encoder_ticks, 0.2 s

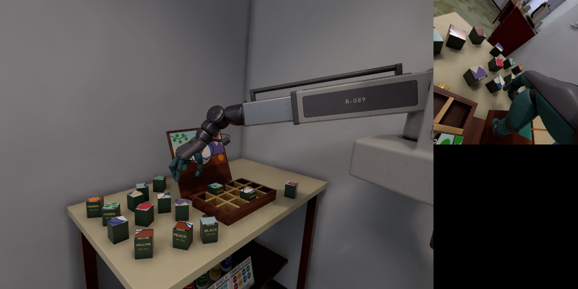R joints -44 79 131 30 -53 -71, 488 526 99, 18 1 -98, -15 99 -2, 65, tips 15 7 122, 24 88 123, 7 88 123, -8 31 78, -18 32 70. Torso joints 690. Base. Camera -277 740 390, 90 -38 -22, -38 -92 4
1550,2945,131,2390,1448,1235,65,15,7,122,24,88,123,7,88,123,-8,31,78,-18,32,70,690,0,0,2048

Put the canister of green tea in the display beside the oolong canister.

1505,2951,153,2303,1539,1344,65,15,7,122,24,88,123,7,88,123,-8,31,77,-18,32,71,690,0,0,2048
